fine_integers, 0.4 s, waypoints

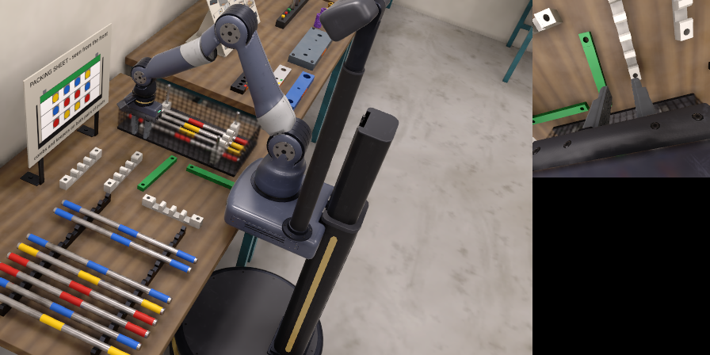R 524 27 960, 0 0 -100, 100 0 0, 31. Base. Camera -166 1386 2137, 14 -76 -64, -91 -35 21
52382,2700,95987,-22226,-22166,56,3059,0,0,0

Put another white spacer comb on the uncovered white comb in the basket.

53710,4471,95862,-22225,-22157,-54,3059,-1,11,3
